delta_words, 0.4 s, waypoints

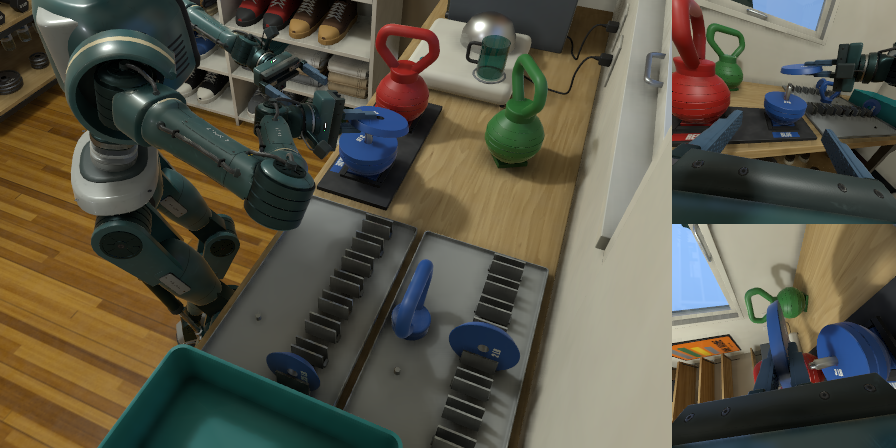R 66 681 938, 90 25 35, -18 96 -22, 14. L -73 741 1141, 73 11 -67, -67 1 -74, 110. Base. Camera 1712, 0 72 69, 100 0 0

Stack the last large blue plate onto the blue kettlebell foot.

R left 17 down 22 away 47 tipaway 12 cw 2 tipright 9 close 14 L left 1 tipaway 0 B500500500
